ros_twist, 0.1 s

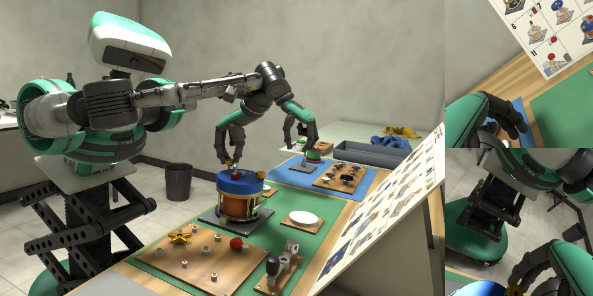R 548 -10 129, 5 2 -100, -97 26 -5, 15, tips 14 31 124, 24 61 125, 6 61 124, -11 43 56, -22 42 51. L 636 235 132, 0 0 -100, -100 -9 0, 29, tips 15 -24 124, 24 -69 125, 6 -69 125, -10 -40 66, -22 -40 59. Base. Camera 923 -683 356, -49 83 -25, 85 52 5

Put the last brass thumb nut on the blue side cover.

right_twist: {linear: {x: 0.000, y: 0.000, z: 0.000}, angular: {x: 0.00, y: 0.00, z: 0.00}}
right_gripper: {position: 0.000}
right_thumb: {thumb_x: 0.000, thumb_y: 0.000, thumb_z: 0.000}
right_index: {index_x: 0.000, index_y: 0.000, index_z: 0.000}
right_middle: {middle_x: 0.000, middle_y: 0.000, middle_z: 0.000}
right_ring: {ring_x: 0.000, ring_y: 0.000, ring_z: 0.000}
right_little: {little_x: 0.000, little_y: 0.000, little_z: 0.000}
left_twist: {linear: {x: 0.000, y: 0.000, z: 0.000}, angular: {x: 0.00, y: 0.00, z: 0.00}}
left_gripper: {position: 0.029}
left_thumb: {thumb_x: 0.000, thumb_y: 0.000, thumb_z: 0.000}
left_index: {index_x: 0.000, index_y: 0.000, index_z: 0.000}
left_middle: {middle_x: 0.000, middle_y: 0.000, middle_z: 0.000}
left_ring: {ring_x: 0.000, ring_y: 0.000, ring_z: 0.000}
left_little: {little_x: 0.000, little_y: 0.000, little_z: 0.000}
cmd_vel: {linear: {x: 0.000, y: 0.000}, angular: {z: 0.00}}
